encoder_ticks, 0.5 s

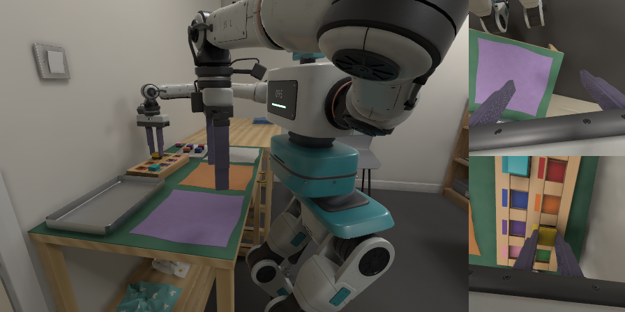R joints 97 51 -98 71 -85 88 -43, 547 -389 66, 0 0 -100, 89 -46 0, 31. L joints 116 48 -93 121 113 -95 74, 350 175 183, 0 0 -100, 0 100 0, 128. Torso joints 267. Base. Camera 403 622 357, -19 -93 -31, -98 20 -1
3146,2633,928,2861,1081,3051,1562,31,3368,2591,991,3430,3339,969,2893,128,267,0,0,2048

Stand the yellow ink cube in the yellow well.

3136,2635,926,2862,1078,3040,1562,27,3368,2591,991,3430,3339,969,2893,128,267,0,0,2048
